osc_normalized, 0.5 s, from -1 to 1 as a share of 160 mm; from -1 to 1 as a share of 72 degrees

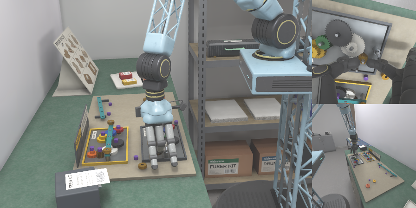R 501 407 37, -1 2 -100, -26 97 2, 13, tips 0 -21 158, 30 113 167, 0 15 160, -30 110 169. Base. Camera 407 1512 639, 8 -92 -37, -100 -7 -3

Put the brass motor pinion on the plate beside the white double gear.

[0.001, -0.002, -0.001, 0.000, 0.000, 0.000, 0.79, 0.000, -0.024, 0.008, 0.000, -0.014, 0.017, 0.000, 0.030, 0.011, 0.000, -0.038, 0.032, 0.000, 0.000, 0.000]
